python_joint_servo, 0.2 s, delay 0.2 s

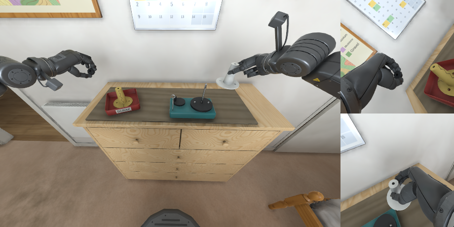R joints 110 61 -83 106 -121 62 -68, 617 -257 197, 52 56 -64, 73 -68 0, 25, tips 15 25 124, 25 65 125, 6 66 125, -10 41 57, -22 41 52. L joints 124 73 -108 97 89 -19 -5, 627 358 186, 67 -9 -73, -64 44 -64, 21, tips 15 -28 125, 21 -63 126, 4 -66 126, -13 -59 122, -28 -61 109. Torso joints 208. Base. Camera 144 2 398, 72 1 -69, 1 -100 0
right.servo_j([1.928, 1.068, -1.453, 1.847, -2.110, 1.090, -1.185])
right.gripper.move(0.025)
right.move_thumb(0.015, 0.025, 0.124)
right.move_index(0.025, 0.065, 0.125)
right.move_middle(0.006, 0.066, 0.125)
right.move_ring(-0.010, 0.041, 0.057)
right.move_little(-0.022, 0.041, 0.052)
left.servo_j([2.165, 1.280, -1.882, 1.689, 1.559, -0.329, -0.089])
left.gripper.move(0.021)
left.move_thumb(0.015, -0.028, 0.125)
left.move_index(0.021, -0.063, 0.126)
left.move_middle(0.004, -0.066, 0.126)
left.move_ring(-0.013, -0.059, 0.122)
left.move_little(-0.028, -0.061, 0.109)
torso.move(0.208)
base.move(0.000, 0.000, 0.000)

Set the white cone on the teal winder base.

right.servo_j([1.969, 1.011, -1.390, 1.864, -1.864, 1.020, -1.414])
right.gripper.move(0.011)
right.move_thumb(0.017, 0.046, 0.118)
right.move_index(0.023, 0.055, 0.122)
right.move_middle(0.006, 0.058, 0.121)
right.move_ring(-0.010, 0.042, 0.056)
right.move_little(-0.022, 0.042, 0.051)
left.gripper.move(0.006)
left.move_thumb(0.016, -0.038, 0.122)
left.move_index(0.021, -0.058, 0.124)
left.move_middle(0.004, -0.061, 0.124)
left.move_ring(-0.013, -0.060, 0.122)
